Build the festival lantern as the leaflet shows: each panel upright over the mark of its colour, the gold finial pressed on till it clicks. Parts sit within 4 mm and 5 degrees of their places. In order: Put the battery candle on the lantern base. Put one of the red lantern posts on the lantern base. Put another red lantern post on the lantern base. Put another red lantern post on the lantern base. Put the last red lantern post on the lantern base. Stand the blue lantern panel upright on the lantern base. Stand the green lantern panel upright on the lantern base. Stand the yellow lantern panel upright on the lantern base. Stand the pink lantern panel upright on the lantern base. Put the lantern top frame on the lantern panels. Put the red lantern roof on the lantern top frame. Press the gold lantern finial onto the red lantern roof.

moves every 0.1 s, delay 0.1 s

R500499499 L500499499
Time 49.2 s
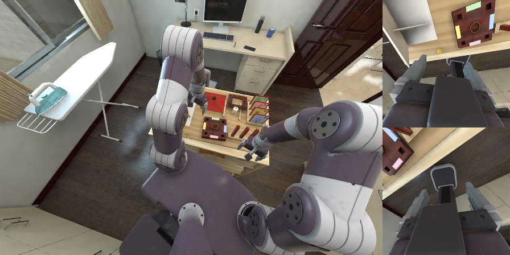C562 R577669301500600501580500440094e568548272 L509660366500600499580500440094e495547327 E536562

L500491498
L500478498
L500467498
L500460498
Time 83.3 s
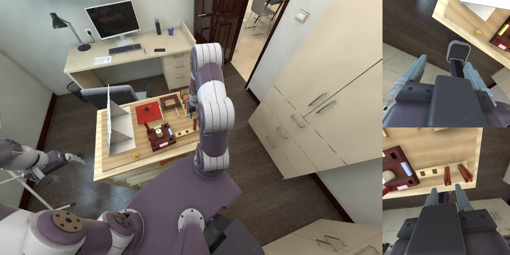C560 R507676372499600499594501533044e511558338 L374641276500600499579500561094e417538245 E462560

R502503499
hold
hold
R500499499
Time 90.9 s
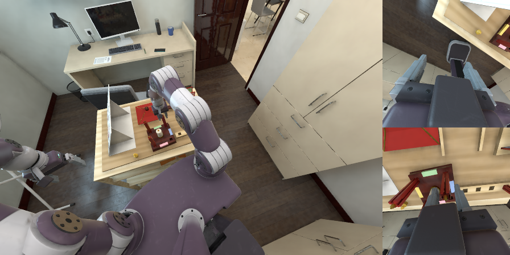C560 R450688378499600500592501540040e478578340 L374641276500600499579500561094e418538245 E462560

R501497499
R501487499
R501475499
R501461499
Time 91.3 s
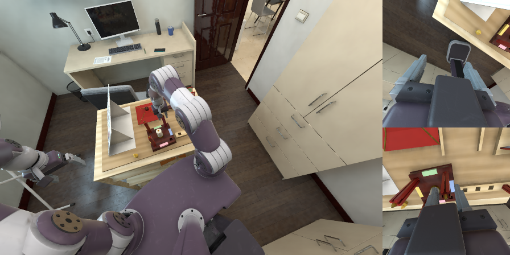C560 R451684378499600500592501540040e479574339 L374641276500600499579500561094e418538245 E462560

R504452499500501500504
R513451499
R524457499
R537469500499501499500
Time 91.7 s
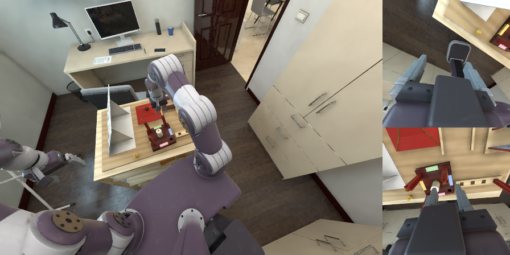C560 R454665378499600501592501539044e486561333 L374641276500600499579500561094e418538245 E462560

R547482500
R552495500499501499500
R554503499500502499500
R554508499
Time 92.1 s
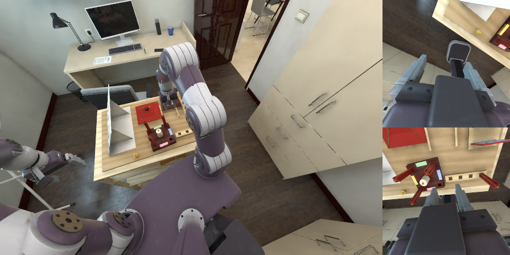C560 R474659378499600500593501537044e498554332 L374641276500600499579500561094e418538245 E462560

R552510498
R552512498499501499500
R553512499
R552513499500502499500
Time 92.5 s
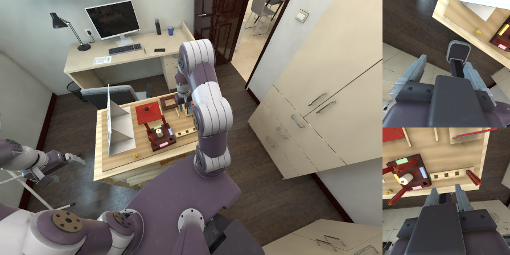C560 R496664378499600500593501536044e509554334 L374641276500600500579500561094e418539245 E462560

R551515499
R546518498500501499500
R539520498
R526518499
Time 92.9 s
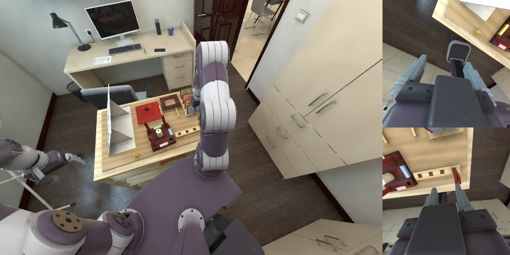C560 R516671378499600500594501534044e518557338 L374641276500600500579500561094e417538245 E462560

R514516499500501499500
R505510499
R502504498
R501500498501500500500
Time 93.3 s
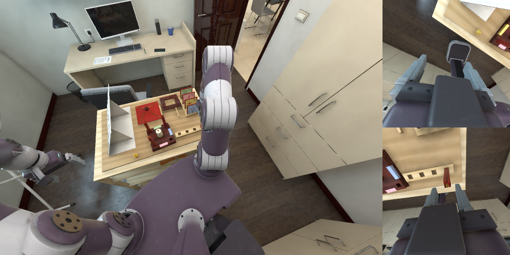C560 R521677378500600499594500533044e520561341 L374641276500600499579500561094e417539245 E462560

hold
hold
hold
hold
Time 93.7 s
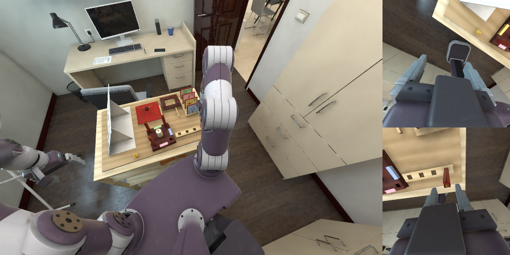C560 R522677378500600500594500533044e520561341 L374641276500600499579500561094e418538245 E462560

hold
R499499499
hold
hold
R500501499
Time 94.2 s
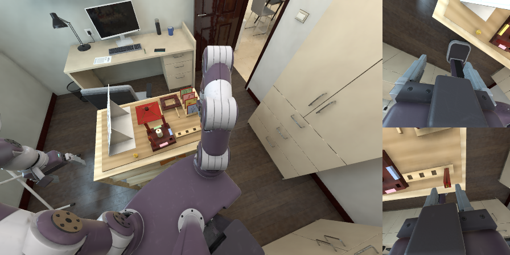C560 R521677378500600500594500533044e520561341 L374641276500600499579500561094e418538245 E462560

R501509500500502500500
R502519500500504500500
R502524500500504500500
R501524500
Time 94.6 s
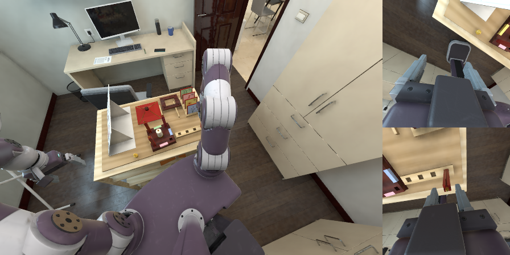C560 R522684378500600500596500529044e521566344 L374641276500600499579500561094e418539245 E462560

R501519499
R501512498
R500505499
hold
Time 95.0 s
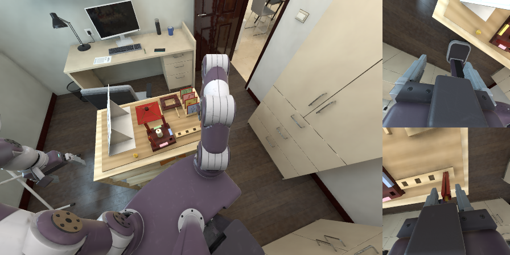C560 R522691378500600500596500529044e521571347 L374641276500600499579500561094e418538245 E462560

hold
R500499498500500500465
hold
hold
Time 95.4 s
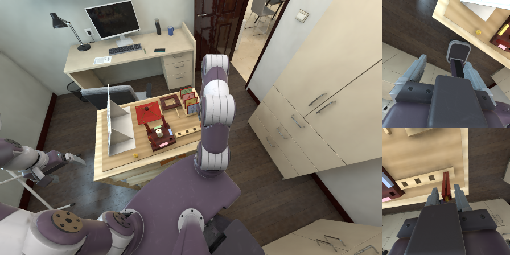C560 R522690378500600500596500529020e521571347 L374641276500600499579500561094e418539245 E462560

hold
R500497499
R500488499
R498477498
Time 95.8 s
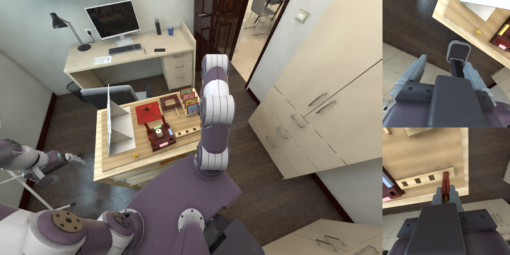C560 R522689378500600500596500529019e521569346 L374641276500600499579500561094e418538245 E462560

R488472493500499500500
R474472486500498500500
R462478480500497500500
R455486477500497501500
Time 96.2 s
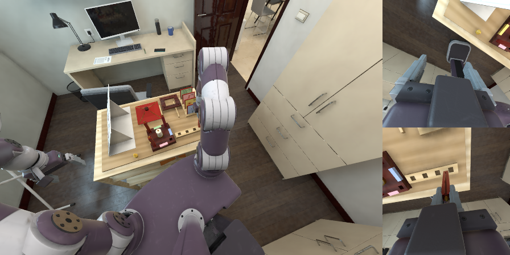C560 R512678374501600501595499531019e514560339 L374641276500600499579500561094e417539245 E462560

R453491475500497501500
R453493475499497501500
R453494475499497501500
R452495475500497501500
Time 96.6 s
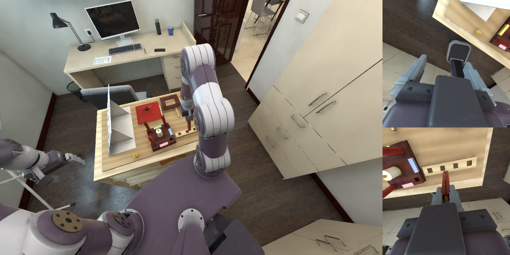C560 R491675363501600501594499535019e502556332 L374641276500600499579500561094e418538245 E462560

R452497475500497501500
R452499475499497501500
R455503477499497501500
R461506480
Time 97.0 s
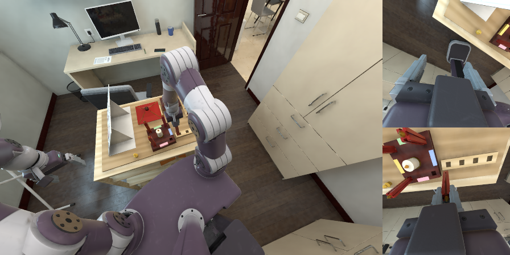C560 R471675354501600501592499539019e490556326 L374641276500600499579500561094e418538245 E462560

R474511486500498502500
R486513492
R495510496
R499506498
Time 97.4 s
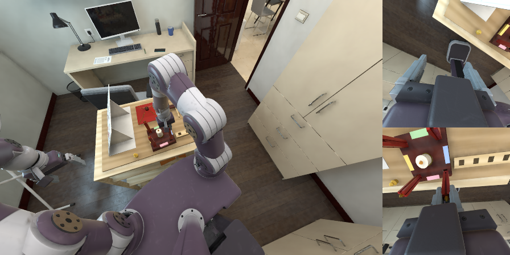C560 R463679349499600500591500540019e484560325 L374641276500600499579500561094e418538245 E462560

R500503500
R501501500
hold
hold
hold
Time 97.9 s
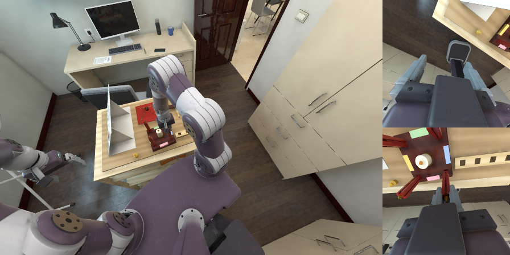C560 R463680350499600500591501541019e484561326 L374641276500600499579500561094e418538245 E462560

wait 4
R501501500
R501503500
R500504500
R500505500
R501505500
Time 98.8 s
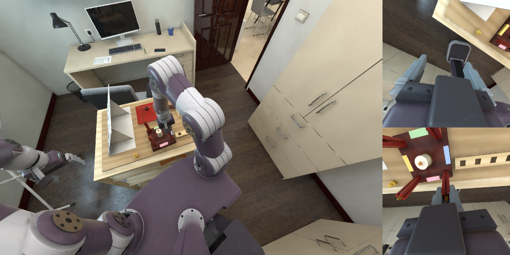C560 R463682350499600500591501541019e483562327 L374641276500600499579500561094e418538245 E462560

R501505499
R501505499
R501504500
R501504500
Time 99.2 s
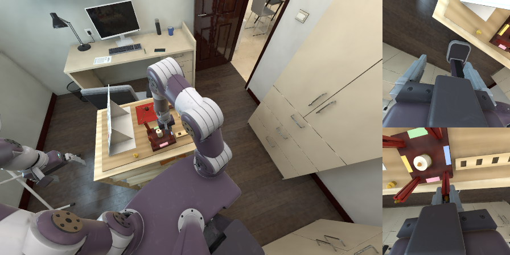C560 R463685350499600500591501541019e482564328 L374641276500600499579500561094e418538245 E462560

R501505499
R501505499
R501505499
R501505500
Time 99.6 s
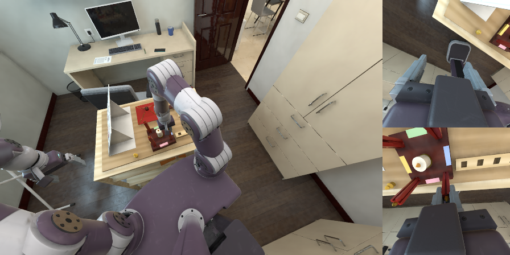C560 R463687350499600500591501541019e481566329 L374641276500600499579500561094e418538245 E462560

R501505500
R501503500
hold
hold
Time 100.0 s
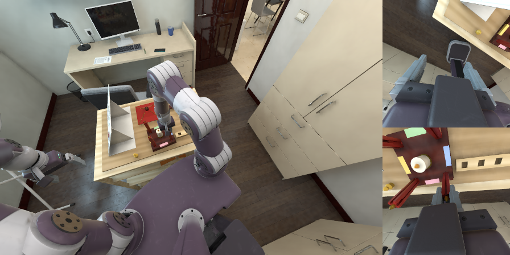C560 R463689350499600500591501541019e481567329 L374641276500600500579500561094e418539245 E462560

hold
R501499500
hold
hold
hold
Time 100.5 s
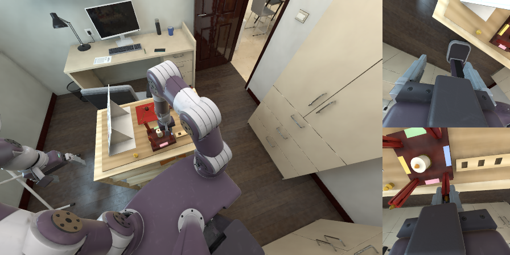C560 R463689350499600500591501541019e481567329 L374641276500600499579500561094e418538245 E462560

R501500499500500500521
hold
R501499500
hold
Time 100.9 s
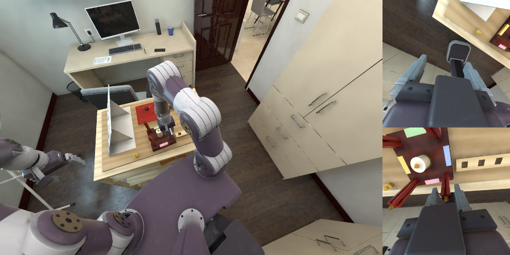C560 R463689350499600500591501541040e481567329 L374641276500600499579500561094e418538245 E462560

R501498500
R501489499
R501478499
R502467500500496500500
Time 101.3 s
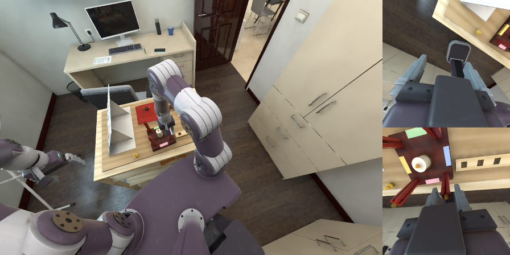C560 R463684350499600500591501541040e482563327 L374641276500600499579500561094e418538245 E462560

R503461502500491500490
R507463509500486500500
R512471517500483499500
R517480525500481499500
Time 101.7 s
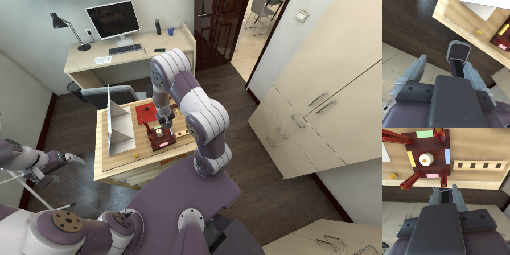C560 R465669354499600501582500557030e489554324 L374641276500600500579500561094e418539246 E462560

R519489529499481500500
R521496531499482500500
R521500531500482499500
R522504530501482499500
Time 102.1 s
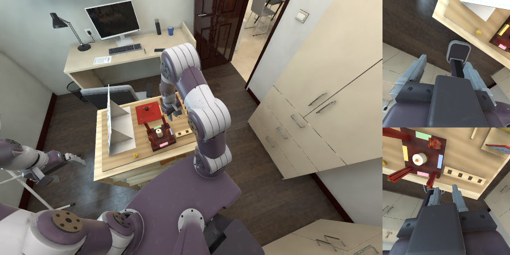C560 R474666367499600499563501577030e495554329 L374641276500600499579500561094e418538245 E462560

R521506530501481500500
R521507531501481500500
R521508531501481500500
R521509530501482500500
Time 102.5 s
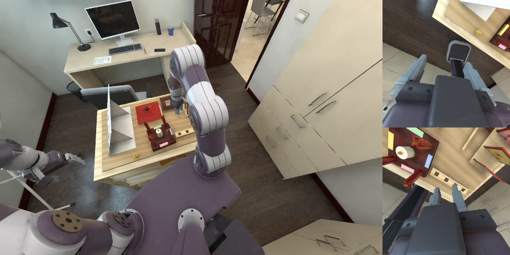C560 R483670380499600499540501592030e499560338 L374641276500600500579500561094e418538245 E462560

R521509531501482500500
R521508531501481500500
R521509531501481499500
R520509530501481499500
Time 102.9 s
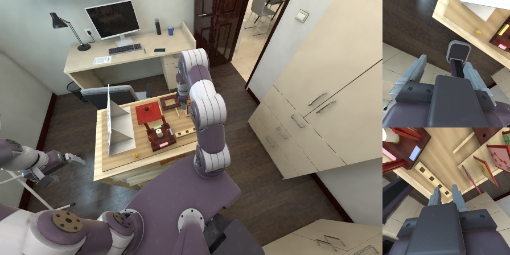C560 R491673394499600499513501599030e504567346 L374641276500600500579500561094e418538245 E462560

R520510530501481500500
R520511530501482500500
R520513529501482500500
R518515526501483500500
